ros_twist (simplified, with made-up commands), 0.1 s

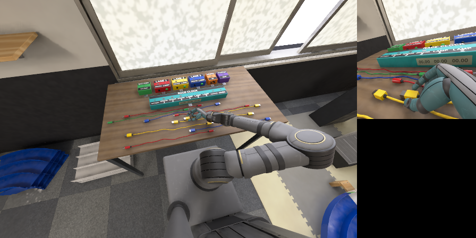R 376 -4 18, -1 85 -53, 100 1 -1, 11, tips 13 22 105, 13 56 106, 5 36 62. Base. Camera 7 143 626, 52 -11 -85, -21 -98 0

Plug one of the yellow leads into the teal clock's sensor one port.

twist: {linear: {x: -0.017, y: 0.005, z: -0.012}, angular: {x: 0.00, y: 0.00, z: 0.00}}
gripper: {position: 0.011}
thumb: {thumb_x: 0.000, thumb_y: 0.000, thumb_z: 0.000}
index: {index_x: 0.000, index_y: 0.000, index_z: 0.000}
middle: {middle_x: 0.000, middle_y: 0.000, middle_z: 0.000}
cmd_vel: {linear: {x: 0.000, y: 0.000}, angular: {z: 0.00}}
